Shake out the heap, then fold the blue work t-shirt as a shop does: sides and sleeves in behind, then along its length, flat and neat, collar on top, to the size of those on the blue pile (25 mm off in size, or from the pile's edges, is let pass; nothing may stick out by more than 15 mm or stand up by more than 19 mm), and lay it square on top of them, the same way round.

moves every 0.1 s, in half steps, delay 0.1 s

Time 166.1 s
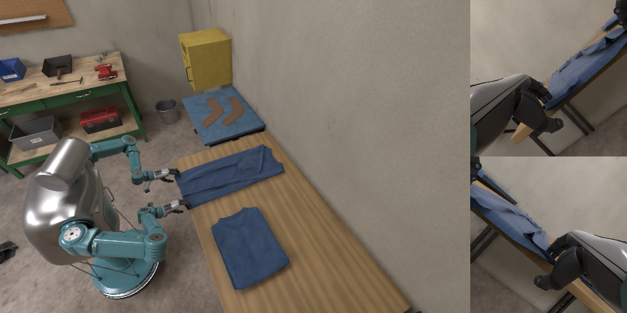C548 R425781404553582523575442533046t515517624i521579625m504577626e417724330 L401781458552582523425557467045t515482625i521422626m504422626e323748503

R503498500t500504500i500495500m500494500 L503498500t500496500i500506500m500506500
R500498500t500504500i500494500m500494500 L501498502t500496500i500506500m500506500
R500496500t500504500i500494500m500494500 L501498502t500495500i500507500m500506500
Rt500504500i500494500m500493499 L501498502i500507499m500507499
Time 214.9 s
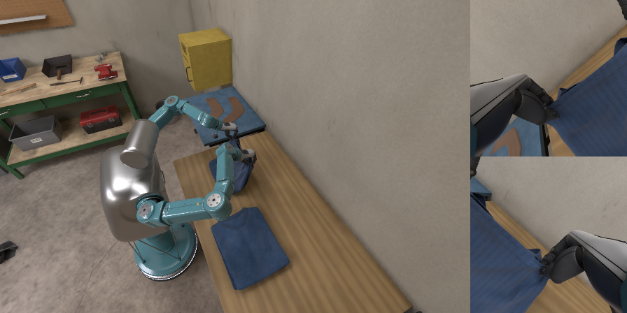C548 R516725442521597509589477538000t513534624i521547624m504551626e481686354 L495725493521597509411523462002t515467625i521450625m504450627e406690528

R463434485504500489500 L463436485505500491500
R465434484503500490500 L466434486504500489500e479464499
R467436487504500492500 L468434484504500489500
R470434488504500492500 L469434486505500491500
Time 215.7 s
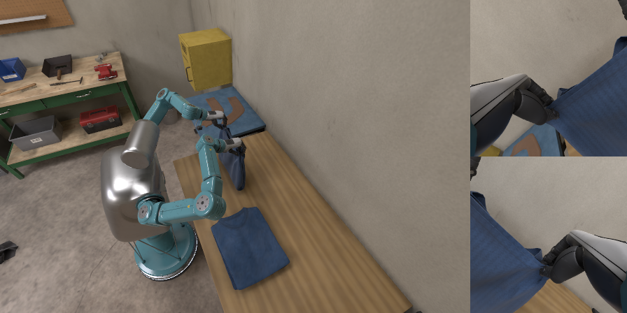C548 R504699437535593515585462537000t513534624i521547624m504551626e475675348 L482699488534593515415537464002t515467625i521449626m504450627e399679528

R485458494 L485460494504500495500
L496484498
hold
hold
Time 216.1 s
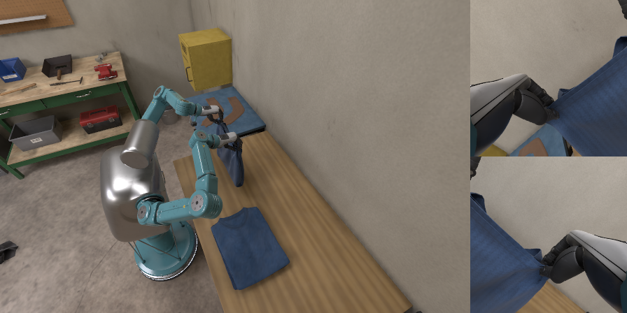C548 R501690436539591517583458536000t513534624i521547624m504551626e473671347 L479690486539591517417542464002t515467625i522450626m504450627e397675527

hold
L500500500
hold
hold
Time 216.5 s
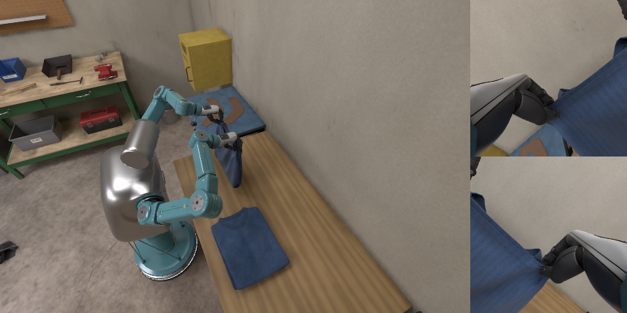C548 R501690436539591517583458536000t513534624i521547624m504551626e473671347 L479690486539591517417542464002t515467625i522450626m504450627e397675527

hold
hold
hold
hold
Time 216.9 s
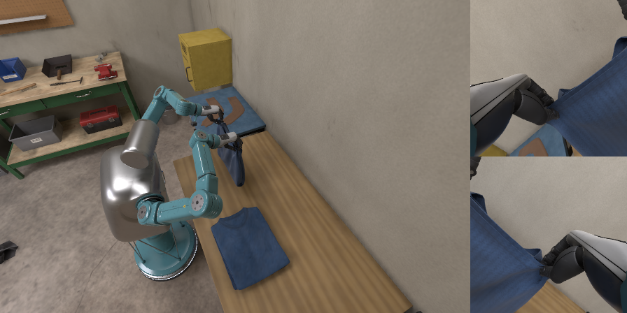C548 R501690436539591517583458536000t513534624i521547624m504551626e473671347 L479690486539591517417542464002t515467625i522449626m504450627e397675527

hold
hold
hold
hold
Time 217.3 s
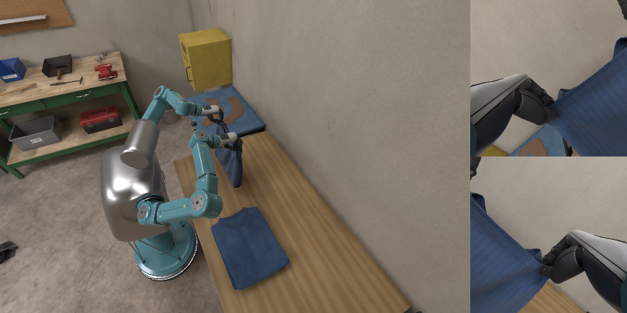C548 R501690436539591517583458536000t513534624i521547624m504551626e473671347 L479690486539591517417542464002t515467625i522449626m504450627e397675527

hold
hold
hold
hold
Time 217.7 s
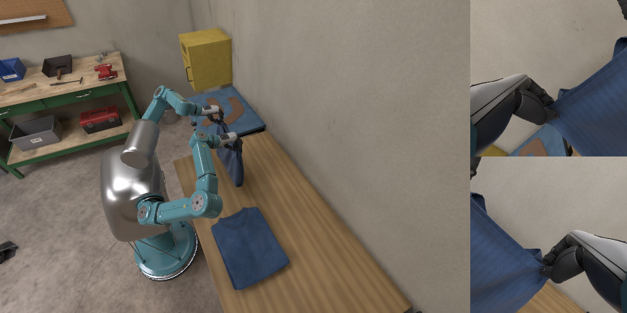C548 R501690436539591517583458536000t513534624i521547624m504551626e473671347 L479690486539591517417542464002t515467625i522449626m504450627e397675527

R500494493500510500500 L516496501500510500500
R499490486500520500500 L531492501499520498500
R497490487500522500500 L538492501499522498500e501508504
R497492487499522498500 L540492499502522499500t505456477e505510504
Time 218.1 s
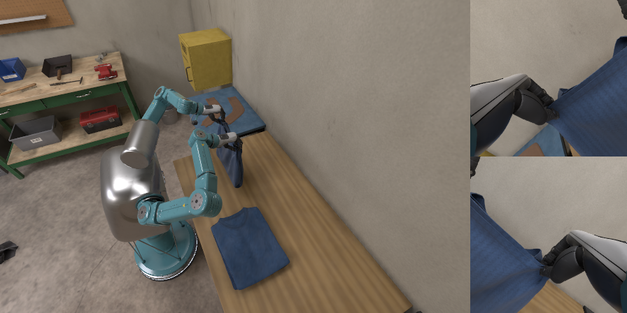C548 R500689434540591513586458528000t512534624i521547624m504551626e472669349 L483689486540591513414542472002t515466625i522449626m504450627e397677528

R497490487499524498500t508540480 L540490497502524499500e510510500
R497490487500524500500 L539490498499524498500
R497490490500524500500 L539490498499522498500
R497488490500524500500m502483491 L540488497500522500500
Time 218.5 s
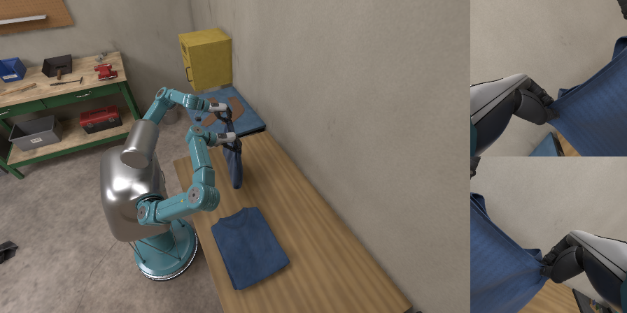C548 R500687431542591507590458513000t512535624i521547624m504551626e470665354 L492687486542591506410542487002t516466625i522449626m504450627e400679527

R495488491498524501500 L541488494500524500500
R497490492498522501500e485480524 L541490494500524497500
R498492494499522498500t509540479e484480525 L541494494500522497500
R496494495499524498500m503483490e481478525 L540494492500522500500
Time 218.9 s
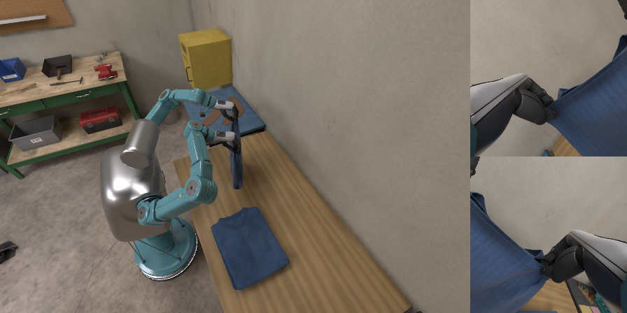C548 R499685429542591500591458500000t511535624i521546624m503551627e468663358 L499685484542591500409542500002t516466625i522449626m504450627e404681526

R496498495500524500500e478476524 L541498491500524500500
R496498495500522500500 L541498488499524498500
R498500497500522500500e478480524 L541500488499522498500
R499500498500524500500e474478525 L541500488500522497500
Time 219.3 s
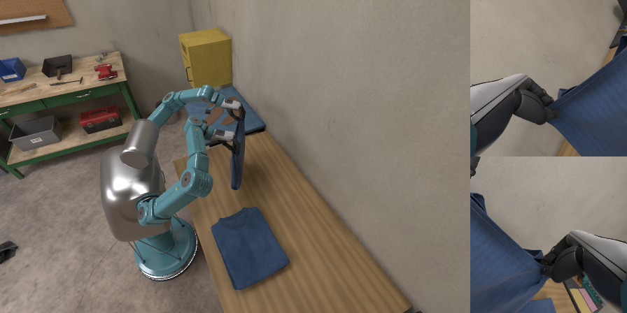C548 R499684428542591492589458483000t511536624i521546624m503551627e463657364 L509684482542591492411542517001t517466625i522449626m504450627e412684521

R499498498500522500500 L539500488500522497500
R497500500500520500500e481486527 L534500489498522494500
R498500501500520500500 L534500489495520491500
R498500501500520500500 L533500490496518488500
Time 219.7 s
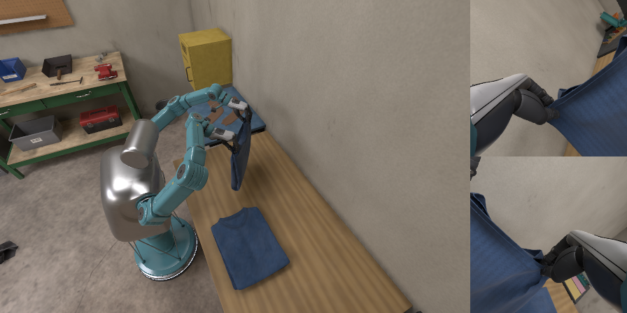C548 R498684427540591486585458469000t511536624i521546624m503551627e459654370 L517684479542589484416545531001t517466625i522449626m504451627e418687515

R500500500500518500500e488496527 L531502488495518486500
R501500502500518500500e482492526 L530502487495518486500
R500498503500518500500i496476486e479490529 L527500486495518486500
R498498501500518500500e478490527 L524498489495518486500
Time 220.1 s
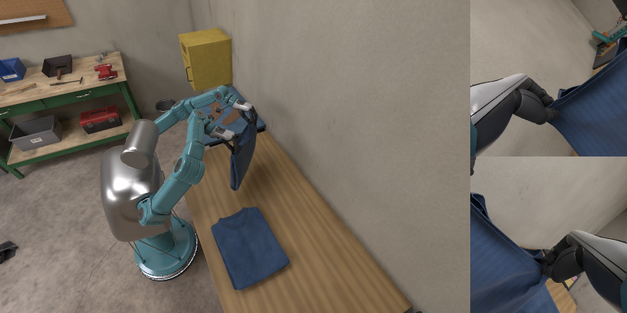C548 R498684428537591480580458458000t511536624i521546624m503551627e456653376 L524685476547584475425553539001t517466625i522449626m504451627e423691511

Rm502482490 L517500492
R500500500500504500500
hold
hold
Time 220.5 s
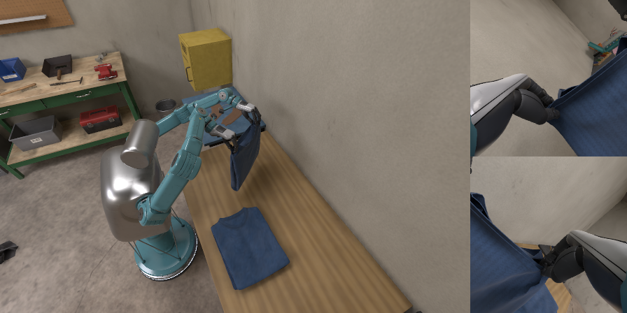C548 R498684427536591478577458452000t510536624i521545624m504551627e454652378 L527684474549582470430558543001t517466625i522449626m504451627e425693508

hold
hold
R500500500
hold
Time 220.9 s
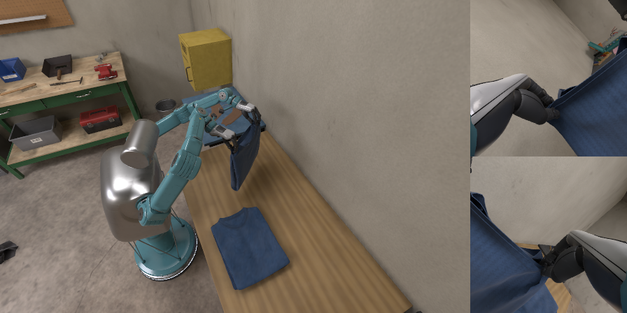C548 R498684428536591478577458452000t510536624i521545624m504551627e454652378 L527684474549582470430558543001t517466625i522449626m504451627e425693508

hold
hold
hold
hold
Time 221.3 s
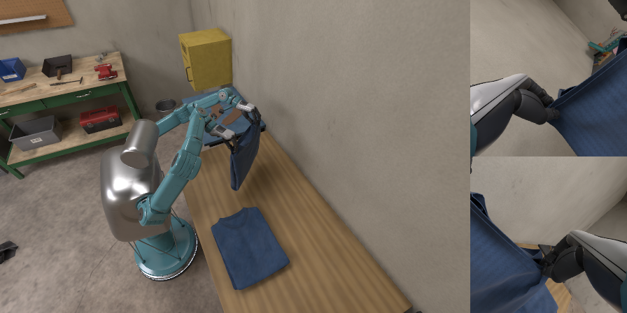C548 R498684428536591478577458452000t510536624i521545624m504551627e454652378 L527684474549582470430558543001t517466625i522449626m504451627e425693508

hold
L500500500500502500500
hold
hold
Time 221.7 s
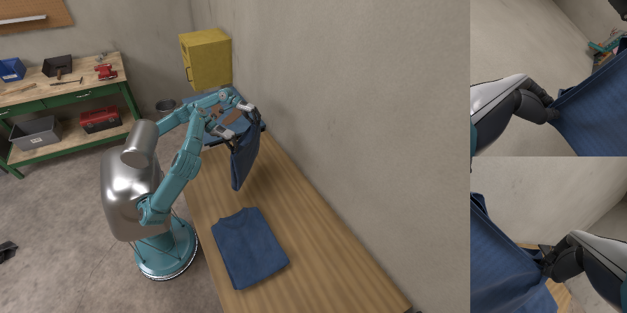C548 R498684428536591478577458452000t510536624i521545624m504551627e454652378 L527684474549582470431558543001t517466625i522449626m504451627e425693508

hold
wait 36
B500500499
B500497491
B501493479
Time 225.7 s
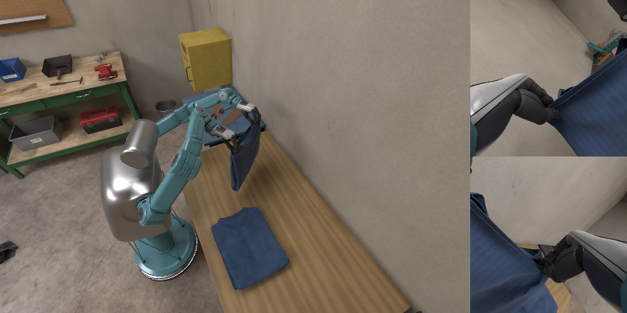C548 R498684426536591477577458452000t510536624i521544623m504551627e454652376 L528684473549582469431558544001t517466625i522449626m504451627e427693507

B502489465
L502500496 B502486454
B502483444
B502481436
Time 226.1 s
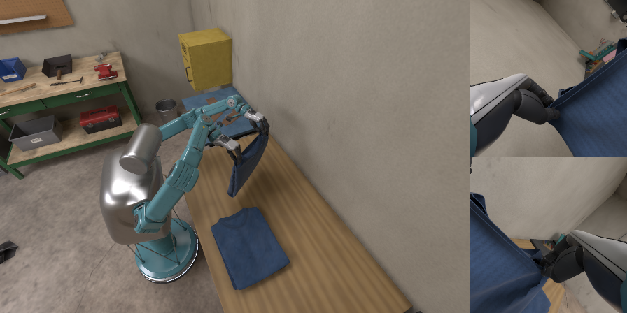C548 R503685406533591474571458443000t510536624i521544623m504551627e453652365 L537685449545582464436558551001t518466625i522449626m504451627e438693497

Lt503457477 B503479430
B503478427
B503478427
B502478429
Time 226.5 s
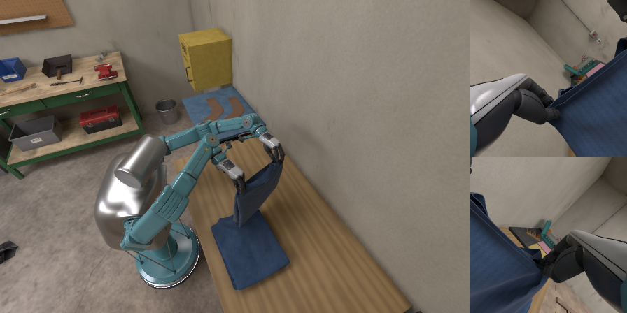C548 R504685367526591467557458429000t510536624i521544623m504551627e447652338 L547685401536582455449557564001t518466625i522449626m504451626e460693471

B502479432
B502481439
B502484448
B502488458
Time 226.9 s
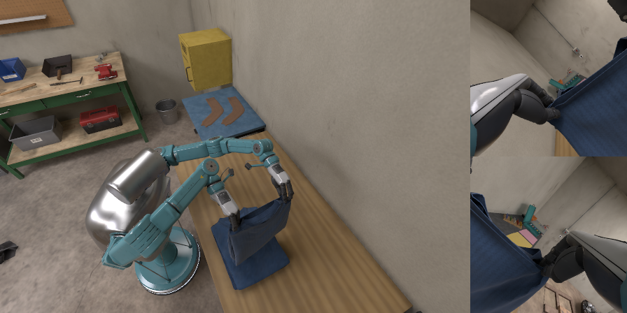C548 R498685331519591463542458419000t509536624i521544623m504551627e436652313 L547685356526582449463557573001t518466625i522449626m504451626e476693440

B502492470
B501495483
hold
hold
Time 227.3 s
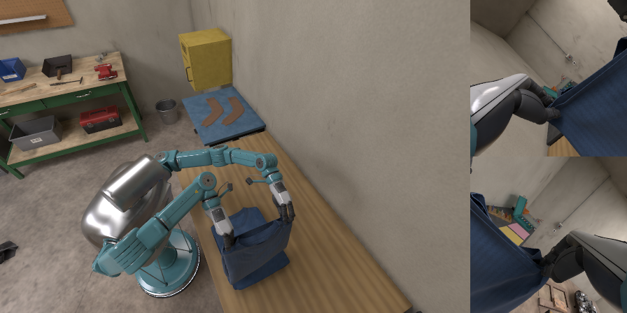C548 R494685317516591461535458416000t509536624i521544623m504551627e429652303 L544685338522582447469557576001t519466625i522449626m504452626e481693425

hold
hold
hold
hold
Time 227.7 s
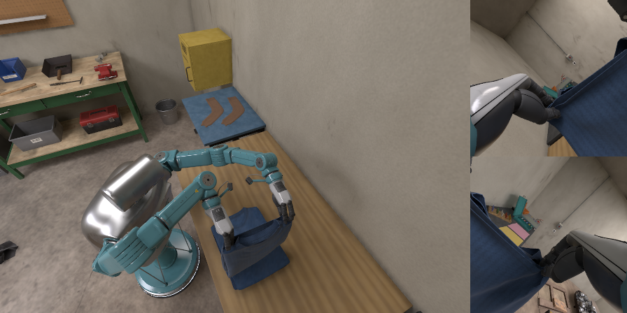C548 R494684318516591461535458416000t509536624i521544623m504551627e429652303 L544684339522582447469558576001t519466625i522449626m504452626e481693426

hold
hold
hold
hold
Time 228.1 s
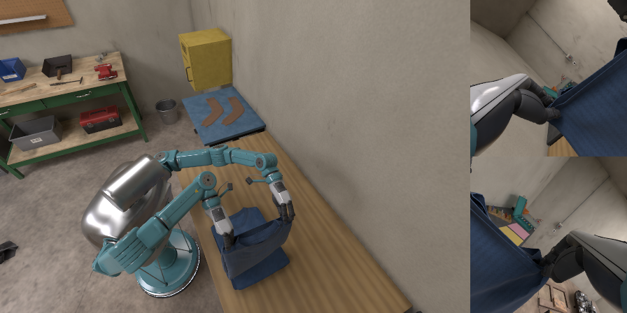C548 R494684318516591461535458416000t509536624i521544623m504551627e429652303 L544684339522582447469558576001t519466625i522449626m504452626e481693425

hold
hold
hold
hold
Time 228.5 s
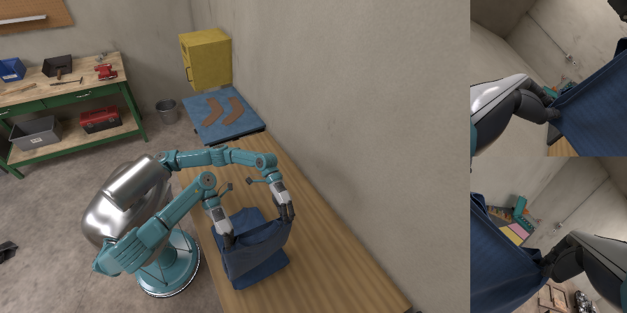C548 R494684318516591461535458416000t509536624i521544623m504551627e429652303 L544684339522582447469558576001t519466625i522449626m504452626e481693425

hold
hold
hold
hold
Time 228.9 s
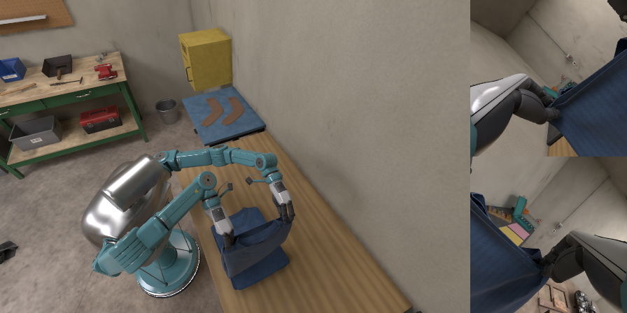C548 R494684318516591461535458416000t509536624i521544623m504551627e429652303 L544684339522582447469558576001t519466625i522449626m504452626e481693425

hold
hold
hold
hold
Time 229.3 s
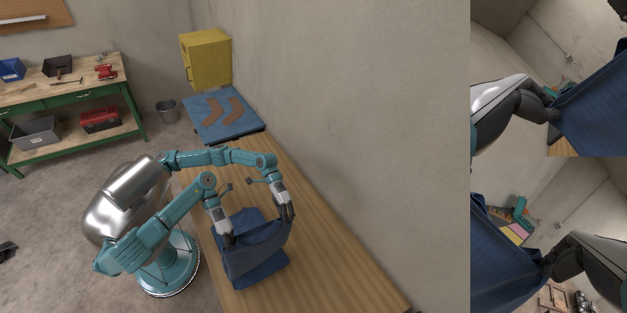C548 R494684318516591461535458416000t509536624i521544623m504551627e429652303 L544684339522582447469558576001t519466625i522449626m504452626e481693425

R507502490 L507504490496500498500
R513506480500502500500 L514506479492498496500
R518508474 L518510471492498496500
R516508475500502500500 L516510472492498496500
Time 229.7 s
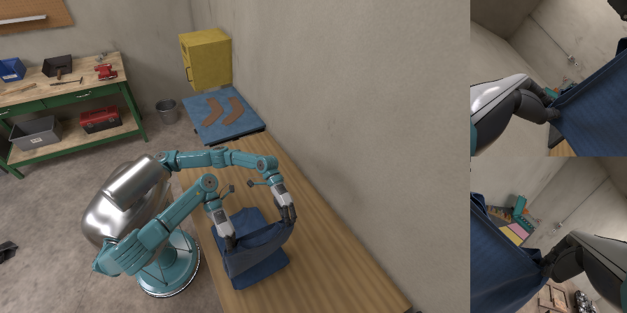C548 R496685314516591461534458416000t509536624i521544623m504551627e430653301 L547686335524579444469561573001t518466625i522449626m504452626e481694422

R516508478500502500500 L518508474489498496500
R517506477500502500500 L518506474489496496500
R517506477500502500500t511540480 L518508474491496495500
R516508475 L518508474491498495500
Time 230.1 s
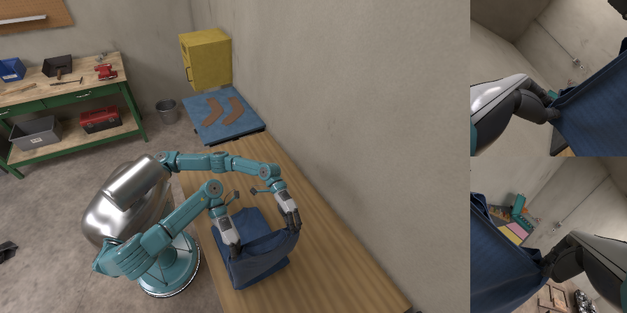C548 R499687310515591461533458416000t509536624i521544623m504551627e431655300 L550687330527575439469566568001t518466625i522449626m504451626e481696418

R516508475500502500500 L518508474489498496500i496528485
R516506475 L518508474489498496500
R517506477499502498500 L518508474491498495500
R516506478t511540479 L516508475492496496500
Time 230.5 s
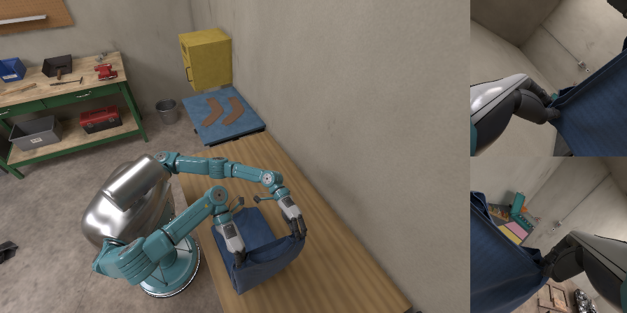C548 R503688305515591461532458415000t509536624i521544623m504551627e432656297 L554689325530569435471572563001t518466625i522448626m504451626e479697410

R509504485500502500500 L509504483
hold
L500498500499500498500
hold
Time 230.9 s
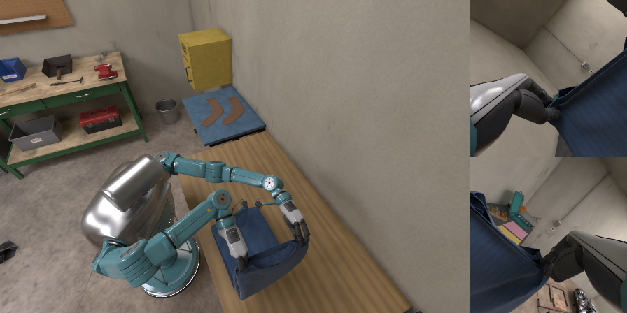C548 R504689302515591460531458415000t509536624i521544623m504551627e433658296 L555689322532567433471574560001t518466625i522448626m504451626e476696403

hold
hold
hold
hold
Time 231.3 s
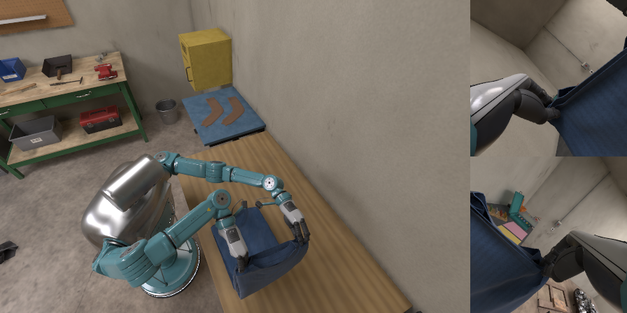C548 R504689302515591460531458415000t509536624i521544623m504551627e433658296 L556689322532567433471574560001t518466625i522448626m504451626e477696404

hold
L501498502
hold
hold
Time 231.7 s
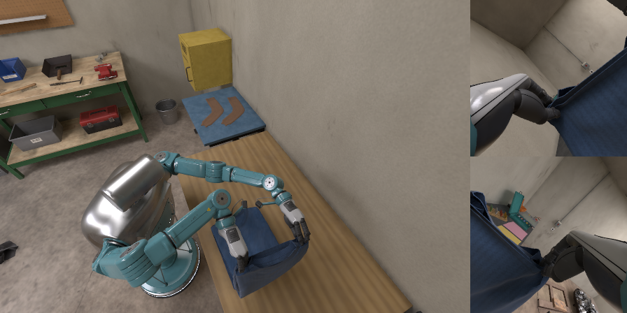C548 R504689302515591460531458415000t509536624i521544623m504551627e433658296 L556689322532567433471574560001t518466625i522448626m504451626e476696403

hold
hold
hold
hold
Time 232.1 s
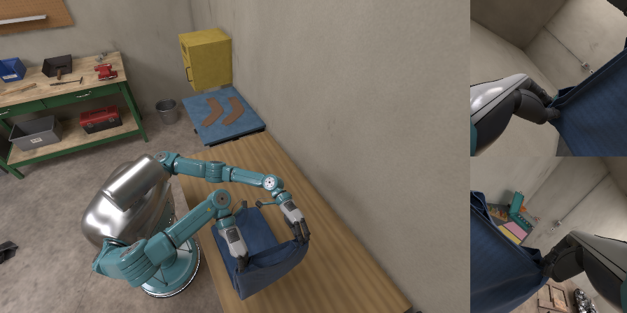C548 R504689302515591460531458415000t509536624i521544623m504551627e433658296 L556689322532567433471574560001t518466625i522448626m504451626e476695403

hold
hold
hold
hold
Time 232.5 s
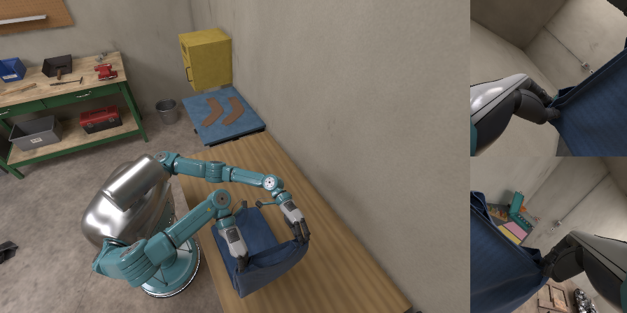C548 R504689302515591460531458415000t509536624i521544623m504551627e433658296 L556689322532567433471574560001t518466625i522448626m504451626e476695403

hold
hold
hold
R497522502500498500500 L499520506
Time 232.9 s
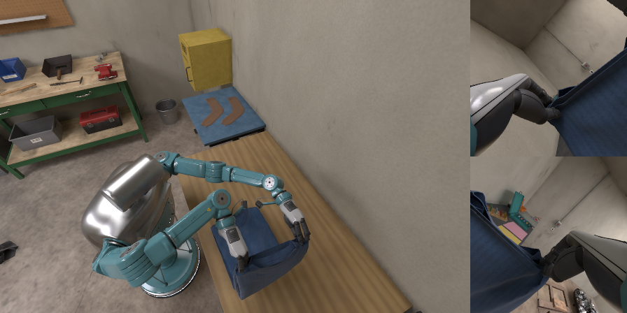C548 R504689302515591460531458415000t509536624i521544623m504551627e433658296 L556689322532567433471574560001t518466625i522448626m504451626e476695403

R495542506e501506494 L497540512e531550557
R495548514500496500500 L495552519501502502500e527550565
R492542519 L490544523501504502500
R487538525500496500500 L484538532504504502500
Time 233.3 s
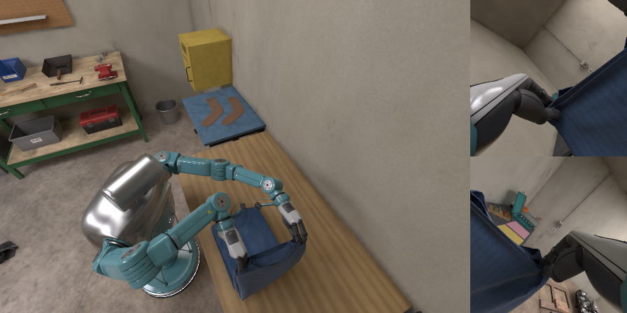C548 R504697304516591461533457416000t509536624i521544623m504551627e433658295 L555697325532567433471574561001t518466625i522448626m504451626e481703412

R484534532 L482534539504504502500
R484532538500496503500 L481532545504504502500
R483530541 L480530546505504504500
R482530539501498502500 L480530546505502504500
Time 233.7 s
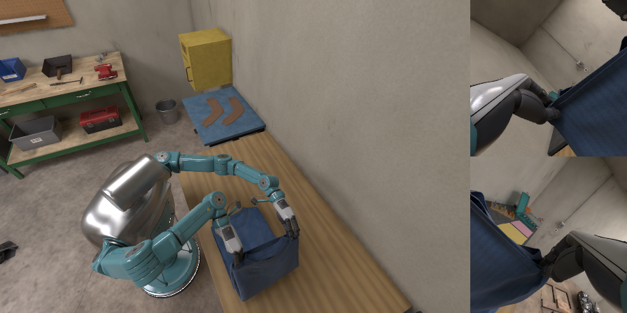C548 R500705312516591461536457417000t509536624i521544623m504551627e436660298 L551705334529570435472571564001t519466625i522448626m504451626e484711429

R482532539503498500500 L481530545508502504500
R482530539504498502500 L482532542508500504500
R481530540e502496529 L481530540508500504500
R481532540504500502500e496490538 L480530543508500504500e493500553
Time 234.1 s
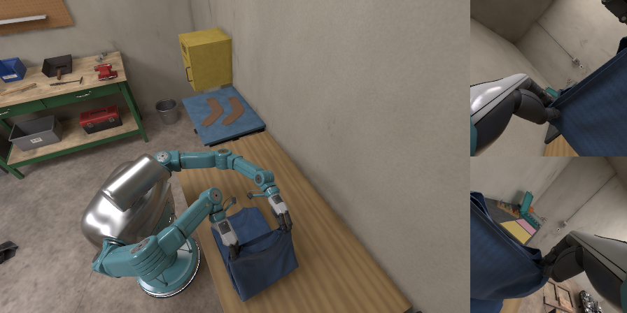C548 R496712321516591463537459417000t509536624i521544623m504551627e438661302 L547712343527574439470567568001t518466625i522449626m504452626e483714441

R482530542504500502500e500494536 L480528543508500504500
R482530539504500502500 L482528542508500504500
R482532539504500502500 L482532539509500505500
R482534539e518518517 L484534538508500504500
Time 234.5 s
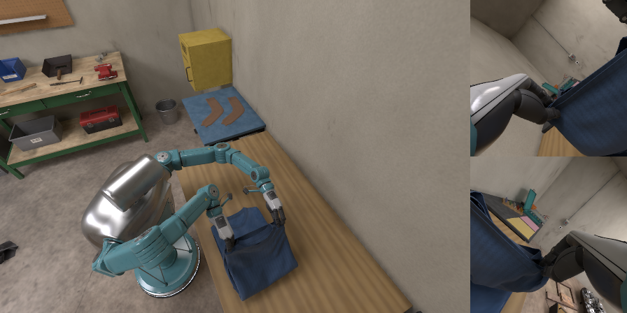C548 R493718328516592465538462416000t509536624i521544623m504551627e438661307 L543717351525578443468563571001t518466625i522449626m504452626e482714449

R482534539504500502500e525528513 L484534538508500504500
R482538536e529536508 L484536538508500504500
R484538535504500502500e530540510 L484538538508500504500
R484538535504500502500e524534515 L484538535507500502500
